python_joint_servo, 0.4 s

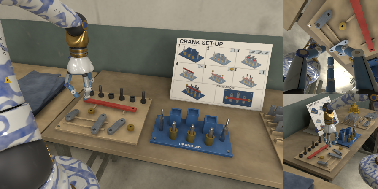R joints -50 26 -47 107 22 65 64, 443 96 134, -14 0 -99, 34 -94 -5, 30, tips 0 -23 146, 20 11 146, -20 11 147. Torso joints 512. Base. Camera -106 -269 537, 81 20 -54, 24 -97 0
arm.servo_j([-0.877, 0.457, -0.820, 1.862, 0.377, 1.134, 1.114])
arm.gripper.move(0.030)
arm.move_thumb(0.000, -0.023, 0.146)
arm.move_index(0.020, 0.011, 0.146)
arm.move_middle(-0.020, 0.011, 0.147)
torso.move(0.512)
base.move(0.000, 0.000, 0.000)

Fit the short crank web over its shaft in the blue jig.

arm.servo_j([-0.936, 0.642, -0.782, 1.850, 0.555, 1.046, 1.457])
arm.move_middle(-0.020, 0.011, 0.146)
